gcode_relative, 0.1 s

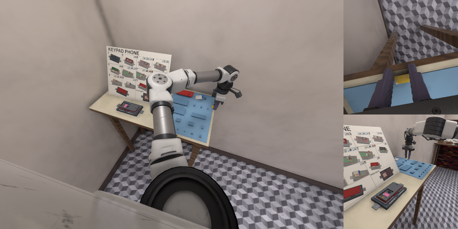R 803 -111 10, 0 1 -100, -100 8 0, 25. Camera 244 20 530, 62 17 -77, 27 -96 0

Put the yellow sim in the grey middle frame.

G91 G1 X0.0 Y0.1 Z2.4 A0.0 B0.0 C0.0 S23.0
